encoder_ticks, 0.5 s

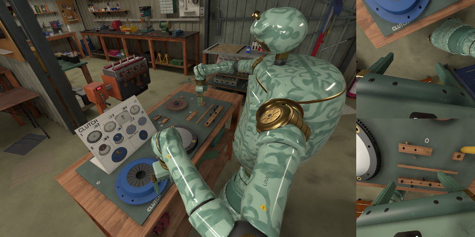R joints 51 65 -51 118 115 -119 82, 388 -325 166, 0 1 -100, 8 -100 -1, 110. L joints 48 75 -44 127 124 -121 36, 344 350 207, 0 1 -100, -79 -62 0, 110. Torso joints 417. Base. Camera 188 656 750, 29 -75 -59, -95 -31 -7
2626,2784,1471,3393,3360,691,2984,110,2597,2907,1548,3494,3458,674,2460,110,417,0,0,2048

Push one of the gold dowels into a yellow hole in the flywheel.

2626,2785,1471,3398,3360,691,2987,110,2595,2910,1549,3496,3457,677,2457,110,417,35,-42,2153
